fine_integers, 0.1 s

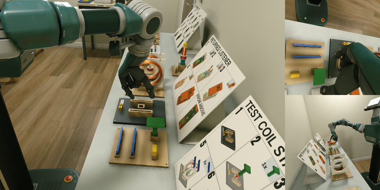R 509 -219 191, 43 -17 -89, -65 62 -43, 45, tips 15 6 125, 15 88 126, 6 43 74, -10 40 66, -21 39 60. Base. Camera 460 -763 526, 8 85 -52, 100 -7 4
50946,-21894,19086,-11408,25241,-4804,4470,1529,587,12479,1539,8779,12581,622,4336,7402,-972,4006,6595,-2128,3910,5962,0,0,0

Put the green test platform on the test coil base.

52889,-21524,17107,-7234,26393,-3238,4450,1524,574,12478,1541,8803,12580,623,4338,7414,-973,4006,6600,-2109,3911,5974,0,-15,1
